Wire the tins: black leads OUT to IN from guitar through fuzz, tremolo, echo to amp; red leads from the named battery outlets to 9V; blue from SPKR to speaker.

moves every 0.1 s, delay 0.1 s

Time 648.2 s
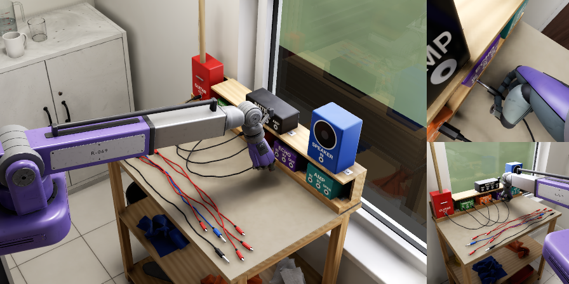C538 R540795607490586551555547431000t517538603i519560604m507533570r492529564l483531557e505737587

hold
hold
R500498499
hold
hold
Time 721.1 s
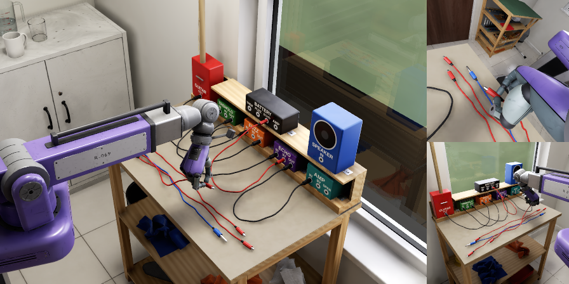C538 R493777561520598505453514413000t518537605i519555603m507533570r492529564l483531557e473725569

R509460536501481498500
R508467540501481498500
R506474545500480499500
R504485549499480501500
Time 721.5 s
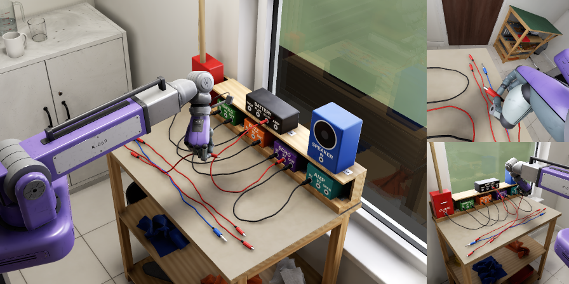C538 R497762577520597511478516404000t518537605i519555603m507533570r492529564l483531557e470712581

R502493552499481502500
R501498553498481502500
R502501551498481503500
R504508545498481504500
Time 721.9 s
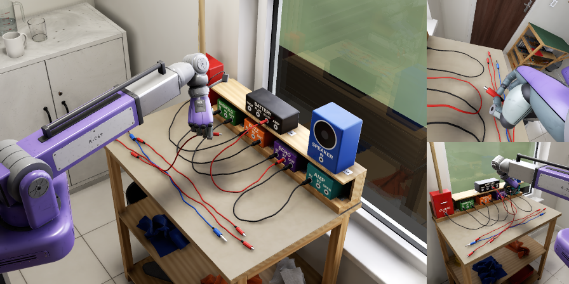C538 R497759599514598513504512401000t518537605i519555603m507533570r492529564l483531557e468709599

R507516539498481504500
R512528531499481503500
R516538523500481502500
R520545517501480501500
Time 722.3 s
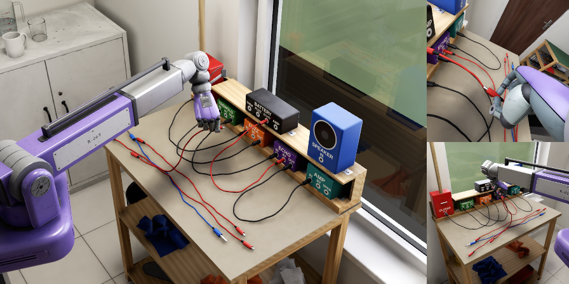C538 R501768615505599512530510405000t518537605i519555603m507533570r492529564l483531557e470715613

R521547514502481501500
R522544512502483500500
R521537511502486500500
R518526510502491500500
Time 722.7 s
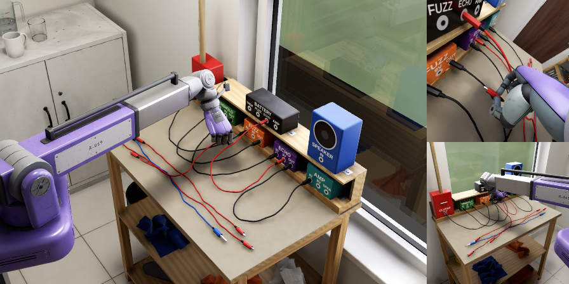C538 R509787621500599514553512416000t518537605i519555603m507533570r492529564l483531557e474730616

R515515509502495500500
R509506504
hold
hold
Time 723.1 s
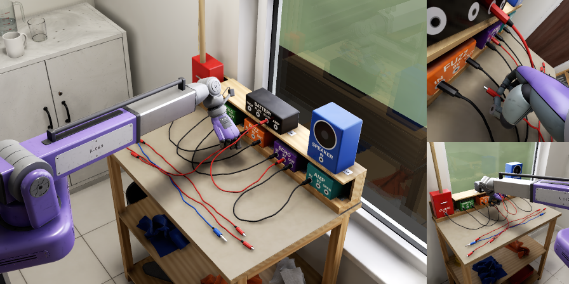C538 R514793625499599516558513420000t518537605i519555603m507533570r492529564l483531557e479737618

hold
hold
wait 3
R504499502501498499500
R508500505501497498500
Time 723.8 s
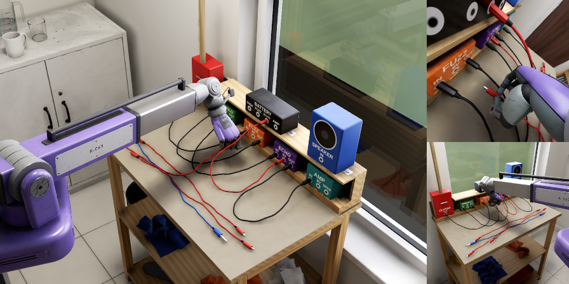C538 R514793625499599516558513420000t518537605i519555603m507533570r492529564l483531557e479737618

R513501508501496497500
R515501510502496497500
R516500511502497498500
R516500510502498498500
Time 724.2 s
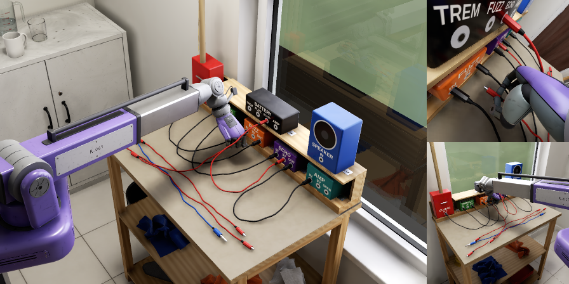C538 R520793629502598518563513424000t518537605i519555603m507533570r492529564l483531557e481738619

R514500509
R511500507501499499500
R508499505
R506498503
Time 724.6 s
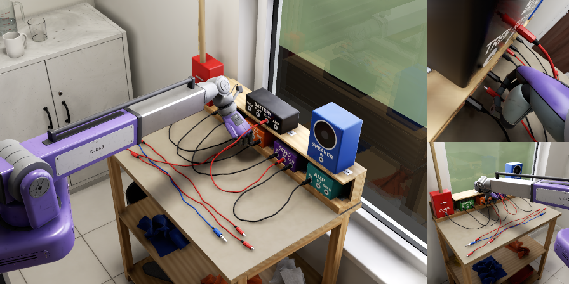C538 R526794633503598519565513425000t518537605i519555603m507533570r492529564l483531557e486738623

R505498503
R504499503
R502499501
hold
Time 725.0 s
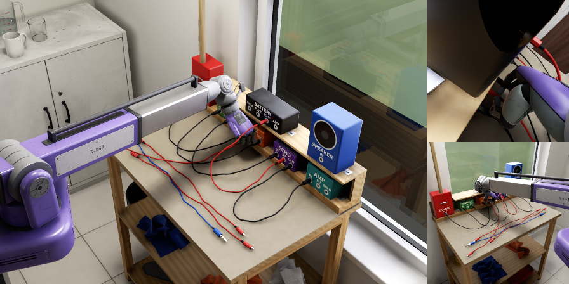C538 R528794634503598519565513425000t518537605i519555603m507533570r492529564l483531557e488738624

hold
R501499501500502500500
R503499502499505501500
R505498503499506501500
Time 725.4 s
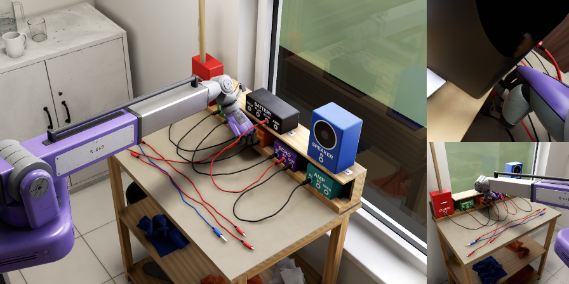C538 R528794635503598519563513424000t518537605i519555603m507533570r492529564l483531557e489738625

R506498504500507501500
R506499504500505500500t504523481i506477478
R507500504500503500500
R506500504
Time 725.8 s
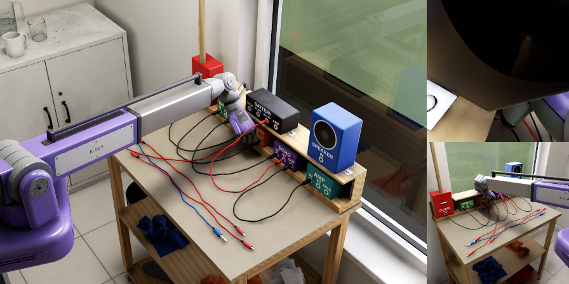C538 R529793636504598518557513419000t516537605i519555604m507533570r492529564l483531557e492738628

R506500504
hold
hold
R505500502t505519487i505481484
R504500502t502507496i502493496r500500499
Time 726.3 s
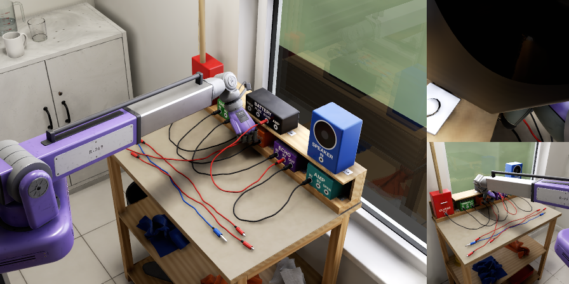C538 R530794636504598518556513418000t515537605i519555604m507533570r492529564l483531557e493738629

R503500501t500499500i500501500r500500501l501500500
R501500500r499500500l499500500
R500500499r500500499l499500500
R498499498t501499500i499501501r500500499l500500501
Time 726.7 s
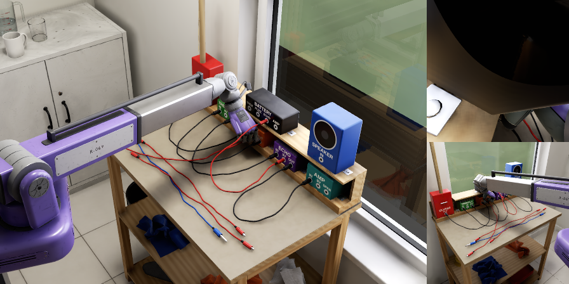C538 R530793636504598518557513419000t514536605i520557604m507533570r492529565l483531557e492738629

R496498497t501496500i499503501l501500500
R494497495t501492499i499509501m500500504r500500503l501500502
R493494494t502491500i499510501m500501506l501499506
R492490494t502498499i500502499m500500509r499501509l500500509
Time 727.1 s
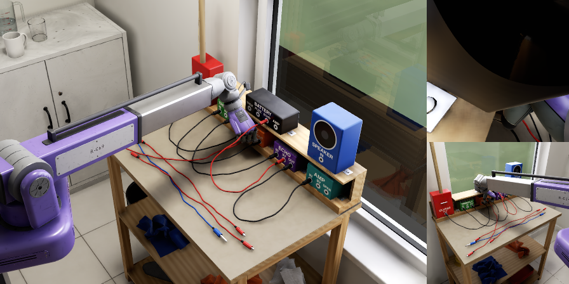C538 R529793635504598518557513419000t515533605i518560605m507533571r493529565l483531557e491738628

R489484491500498500500t502500499i500500499m500502507l500500505
R486479489500496500500m500503506l499502508
R488469490499492500500t501501500i500501500m500503505r500501503
R491460494499488500500m500501503r500501503
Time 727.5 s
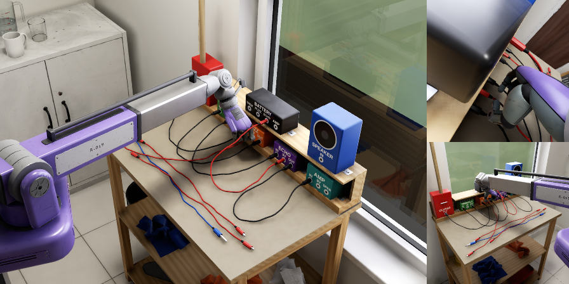C538 R525788632503598518559513420005t517529604i518564605m507535580r492530574l483531565e487733624

R490456497498484500500m500501503r500501503
R485460500498482500500t500501500l500501502
R475470502498481500500m499501502
R465481504499481499500
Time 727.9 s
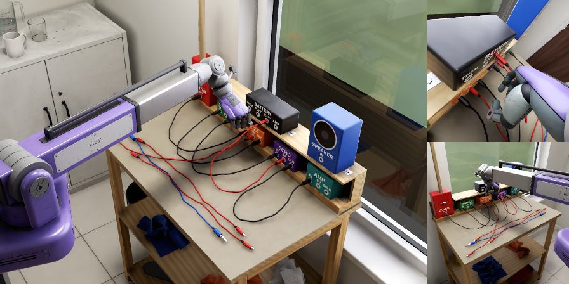C538 R520772631500599516574511434005t518530604i518565605m507536584r492531577l482532569e480719620

R455490506499480499500m500500502
R450495507499480499500
R447498507498481500500
R446499507498481500500m500500501
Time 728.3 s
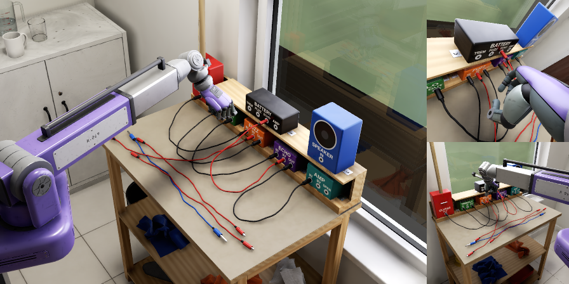C538 R503767634497599513589509456005t518531604i518565605m506537586r492531578l482533570e463715615

R447499508499481499500
R446499508499481499500
R446499507499481499500
R447500507499481500500
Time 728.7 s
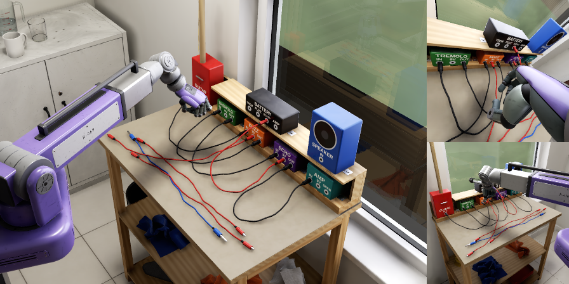C538 R481766637496599510598506482005t518531604i518565605m506536587r492531578l482533570e443716612

R448502507500481500500
R449505508499481499500
R450511507499480499500
R451517507500480499500
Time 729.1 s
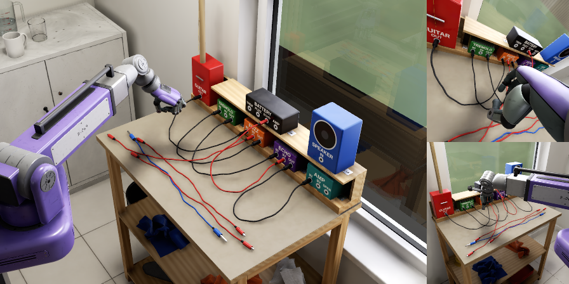C538 R460768640495600507600504509005t518531604i518565605m506536587r492531578l482533570e425717607

R453522507500480499500
R454525507500481499500
R454527508500481499500
R455527509500481499500
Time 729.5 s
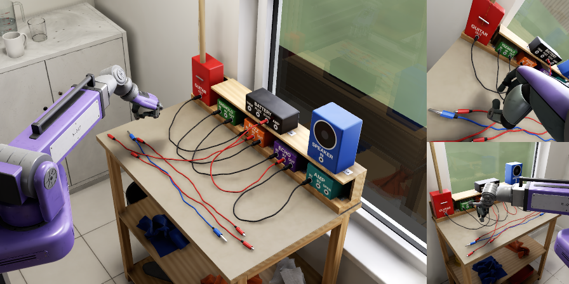C538 R440776643496600504593502536005t518531604i518565605m506536587r492531578l482533570e410724603

R455527511500481500500
R457527512500481500500
R460527511500483499500
R465525508500486499500
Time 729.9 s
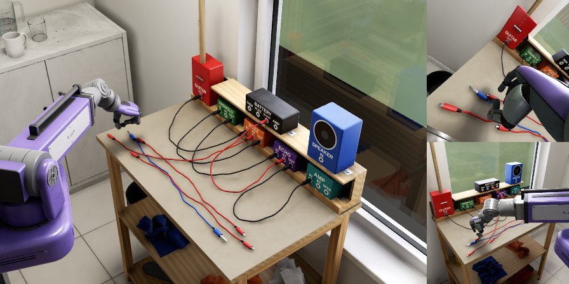C538 R421788648497600503580501560005t518531604i518565605m506536587r492531578l482533570e398734602

R475522503501490500500
R485518499501494500500
R494510498500497501500
R498503499500499501500
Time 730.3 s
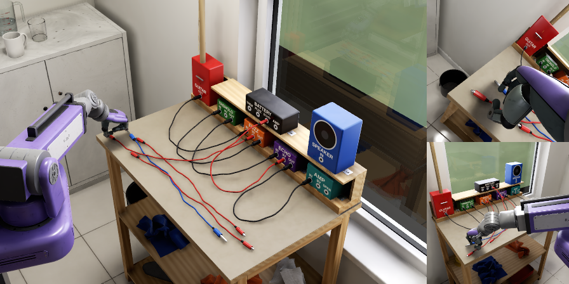C538 R410797649498600503570499571005t518531604i518565605m506536587r492531578l482533570e391741601

hold
hold
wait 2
R501500500
hold
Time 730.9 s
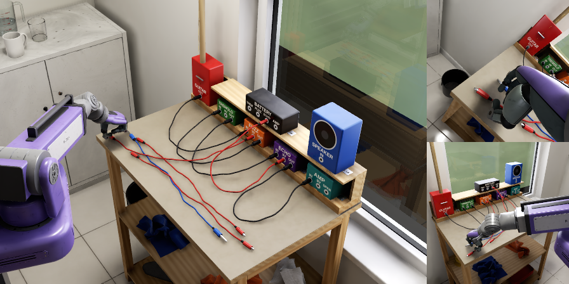C538 R410798649497600503570500572005t518531604i518565605m506536587r492531578l482533570e391742601

hold
R501499499
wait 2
R497502503
R494505506
R493509506
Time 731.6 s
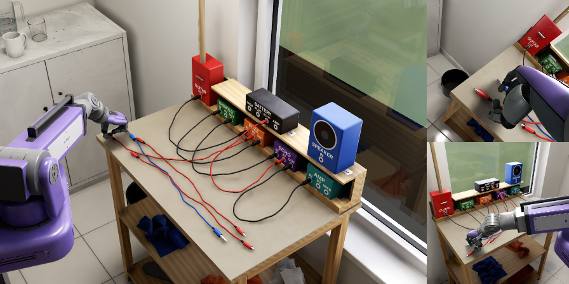C538 R409799650497600503570500572005t518531604i518565605m506536587r492531578l482533570e391743602

R495511504
R498512502
R499511501
R500509500
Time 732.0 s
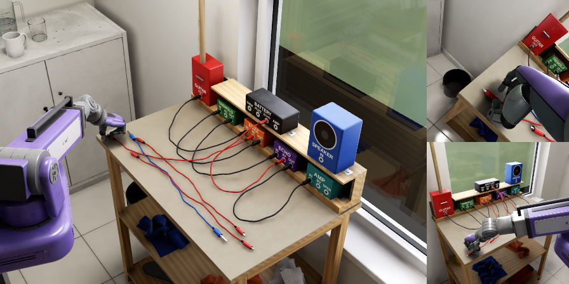C538 R407803652498600502570500572005t518531604i518565605m506536587r492531578l482533570e390746604

R500508499
hold
R500502499
Rt500503500i500497500
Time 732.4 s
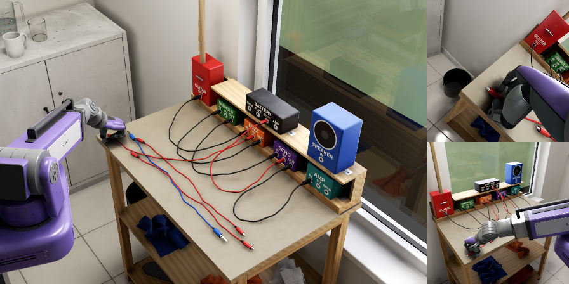C538 R407806652498600503570500572004t518531604i518565604m506536587r492531578l482533570e389749604

Rt500505500i500496500
hold
Ri500496500
Ri501496500
hold
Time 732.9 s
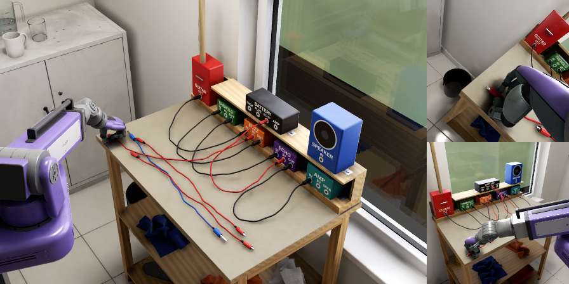C538 R407806652497600503570500572000t518535603i519561603m506536587r492531578l482533570e389749604

Rt500499500i500499500m500500499
Rt500501499i500498499m500498496r500499496l501499497
Rl502499496
Rt500504499i500497499m500498496r500499496
